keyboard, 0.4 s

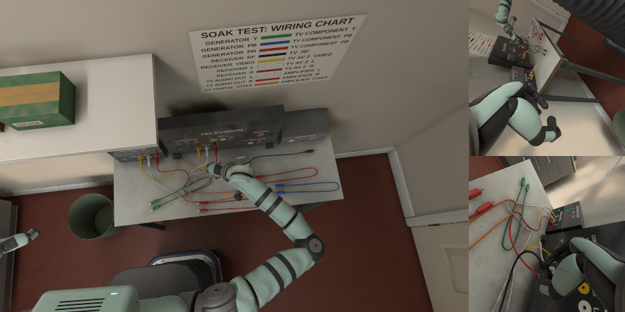R -55 1114 279, 9 92 39, -98 0 21, 1, tips 15 29 90, 15 47 91, 5 38 53. L -695 1093 38, -17 91 37, -91 0 -41, 8, tips 15 -24 91, 15 -54 92, 6 -36 62. Base. Camera 1218, 0 96 28, 100 0 0

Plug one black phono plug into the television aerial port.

R> a90 f6 w8 k1 q10 x1
